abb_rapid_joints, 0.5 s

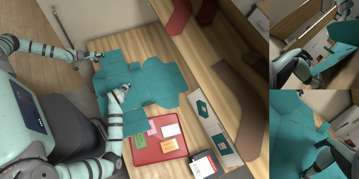R joints 33 16 -51 92 36 -74 52, 440 18 13, 3 1 -100, 85 53 3, 81, tips 13 -10 102, 18 89 104, 3 91 105. L joints 1 57 -38 98 53 25 -18, 431 279 45, 66 -32 -68, -61 30 -74, 30, tips 13 -10 91, 13 -69 91, 5 -37 62. Torso joints 348. Base. Camera 281 -315 912, 23 33 -92, 85 -53 2
T_ROB_R: MoveAbsJ [33.3,16.5,-51.5,92.2,35.9,-74.3,52.3], vmax, fine, tool0;
T_ROB_R: g_MoveTo 80.6;
T_ROB_R: Set_thumb [13.1,-9.6,101.9];
T_ROB_R: Set_index [17.5,89.0,104.3];
T_ROB_R: Set_middle [3.1,90.6,105.0];
T_ROB_L: MoveAbsJ [1.0,57.2,-38.1,98.5,53.1,24.6,-18.1], vmax, fine, tool0;
T_ROB_L: g_MoveTo 30.4;
T_ROB_L: Set_thumb [12.9,-9.7,91.1];
T_ROB_L: Set_index [13.0,-68.6,91.4];
T_ROB_L: Set_middle [5.2,-36.8,62.3];
Set_torso [347.8];
Set_base [0.0,0.0,0.0];

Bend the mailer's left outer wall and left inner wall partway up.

T_ROB_R: MoveAbsJ [33.5,16.1,-52.0,89.9,36.2,-72.8,51.5], vmax, fine, tool0;
T_ROB_R: g_MoveTo 71.7;
T_ROB_R: Set_thumb [15.8,-6.7,103.0];
T_ROB_R: Set_index [17.6,88.9,104.3];
T_ROB_R: Set_middle [4.1,85.6,107.0];
T_ROB_L: MoveAbsJ [-3.4,54.2,-26.3,109.0,64.3,5.6,-27.3], vmax, fine, tool0;
T_ROB_L: g_MoveTo 28.3;
T_ROB_L: Set_thumb [13.4,-11.4,90.9];
T_ROB_L: Set_index [13.0,-68.8,90.6];
Set_base [0.0,-0.1,0.0];
